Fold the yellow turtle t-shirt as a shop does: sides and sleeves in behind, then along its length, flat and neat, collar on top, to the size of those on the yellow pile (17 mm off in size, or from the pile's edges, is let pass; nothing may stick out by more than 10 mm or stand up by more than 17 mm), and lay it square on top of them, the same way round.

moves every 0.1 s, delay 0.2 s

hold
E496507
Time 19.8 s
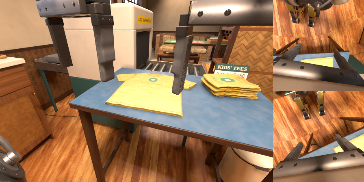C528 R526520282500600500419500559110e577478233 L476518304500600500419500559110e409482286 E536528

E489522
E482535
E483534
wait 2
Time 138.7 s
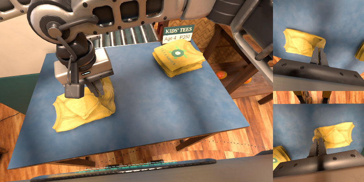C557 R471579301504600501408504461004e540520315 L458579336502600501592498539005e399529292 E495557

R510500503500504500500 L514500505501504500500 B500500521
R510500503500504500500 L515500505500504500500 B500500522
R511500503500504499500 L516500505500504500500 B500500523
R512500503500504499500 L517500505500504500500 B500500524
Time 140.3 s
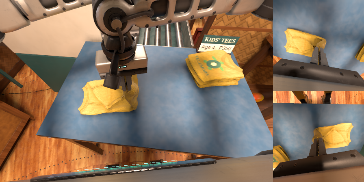C557 R492579305503600500401503486004e561519316 L487579343502600500599498514005e425528304 E495557

R512500500500504500500 L517500500500504500500 B500500518
R511500500500504500500 L516500500500503500500 B500500516
R510500500500503500500 L515500501500503500500 B500500514
R509500500500503500500 L513500501500503500500 B500500513
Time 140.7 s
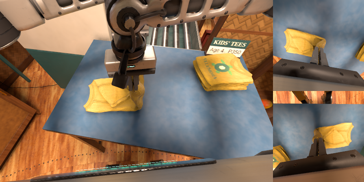C557 R497579306504600500400504492004e566519315 L495579343503600500600497507005e432528306 E495557

R508500500500503500500 L512500500500503500500 B500500511
R507500500500503499500 L511500500501503499500 B500500509
R507500500500502499500 L509500500501502499500 B500500507
R506500500500502500500 L508500499500502500500 B500500506
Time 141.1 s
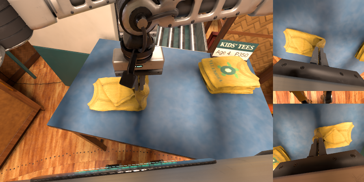C557 R501579306503600500400503497004e570519314 L501579343502600500600498503005e438528306 E495557

R504500500 L507500499
R503500500500501500500 L505500500500501500500
R503500500 L504500500
R502500500500501500500 L503500500500501500500
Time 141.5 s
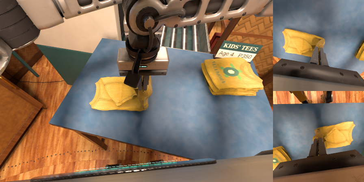C557 R503579306503600500400503500004e573519314 L504579343503600500600497500005e441528306 E495557

hold
hold
hold
R495500500 L495500500500500499500
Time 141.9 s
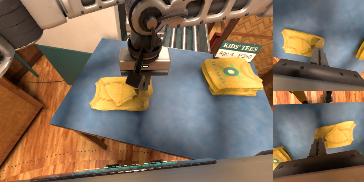C557 R504579306503600500400503501004e574519313 L506579343502600500600498499005e442528306 E495557

R491499500500500499500 L491500500500500498500
R487500500 L487500500
R486500500500500499500 L486500500
R485502500500500499500 L485501500500500499500
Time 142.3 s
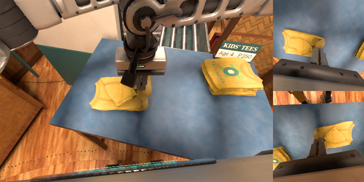C557 R501579306504600500400504501004e572519314 L503579343504600500600496499005e440528306 E495557

R484502500500500499500 L483502501
R482503500500500498500 L482503501500500498500
R482504501 L482504500
R481505501 L481505500
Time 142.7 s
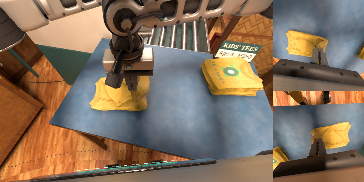C557 R495579306505600500400505501004e564519315 L496579343505600500600495499005e433529306 E495557

R481505500500500499500 L480506501500500499500
R481507500 L480507501499500498500
R480508500501500499500 L480508501
R480509501501500499500 L481509500500500499500
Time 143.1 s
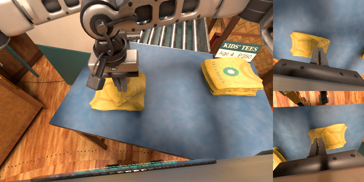C557 R487581306508600500400508501004e555520316 L488582344507600500600493499005e425530304 E495557

R481510501500500498500 L481510500501500498500
R482511500 L481511501500500498500
R483512500500500499500 L481512501
R484513501500500499500 L483513500500500499500
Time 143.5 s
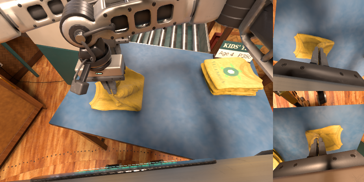C557 R478586306510600500400510501004e545522316 L480586344510600500600490499005e417533301 E495557

R484514500500500498500 L484514500500500498500
R485515500 L485515501500500498500
R487515500 L487515501
R489515500500500499500 L488516500500500499500
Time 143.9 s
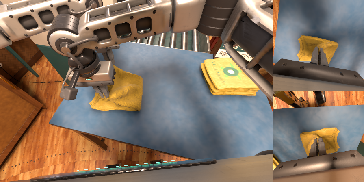C557 R471591306512599500401512502004e537526315 L472591344512599499599488499005e411536298 E495557

R490516500500500498500 L489516500500500498500
R490516500 L490516500
R492517500500500499500 L492517500500500499500
R494517501500500499500 L494516500500500499500
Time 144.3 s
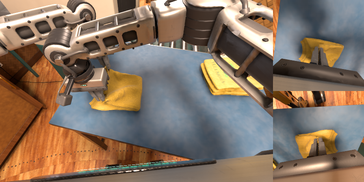C557 R466598306514599500401514502004e530529313 L467598344514599499599486499005e407539296 E495557

R494516500500499499500 L495516500500500498500
R496515500500500498500 L495516501
R497515500 L496516500
R498515500500500499500 L498515500500500499500
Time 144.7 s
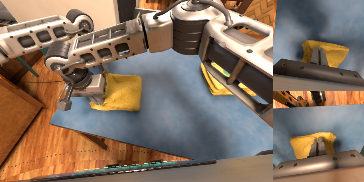C557 R463606306516599500401516501004e525534310 L464606344516599499599484499005e405543294 E495557

R498514500 L499513500
R499513500 L499513500
R500512500500500499500 L500512500501500499500
R500507500 L500507500
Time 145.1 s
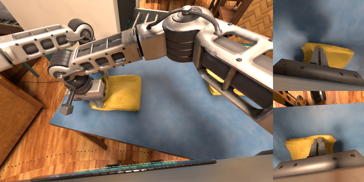C557 R463611306517599500401517501004e523537309 L464611344516599499599484499005e405546293 E495557

L500502500500500499500
L500500500
hold
hold
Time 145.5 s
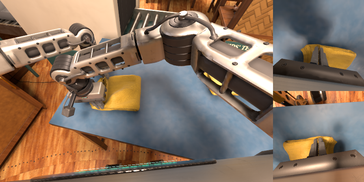C557 R463614306517598500402517501004e522539308 L464614344518598500598482499004e405547292 E495557

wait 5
R499501500500500500510 L499500500500500500510
R497501500500500500514 L497500500500500500514
R496500500500500501500 L496500500500500501500
R496499500500500502508 L495499500500499502508
R496498500501500502500 L495499500500500503500
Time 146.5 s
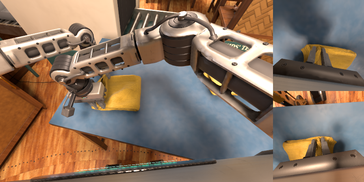C557 R462614306517599500401517501018e522539308 L463614344517598500598483499018e405547292 E495557

R495498500501500502500 L495499500500500503500
R494498500500500503500 L495499500500500503500
R493498501500500505500 L494498500500500504500
R492499500500500506500 L492498501500500506500
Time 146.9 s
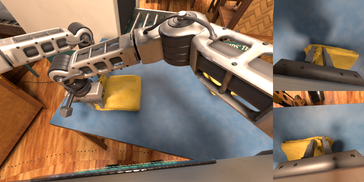C557 R460613306514599500401514501026e521539308 L461614344514599500599486499026e404546292 E495557

R491499500500500506503 L490498501500500507503
R490499500500500507500 L489498500500500507500
R489498500500500507500 L489498500500500507500
R491495500500500506500 L491496500500500506500
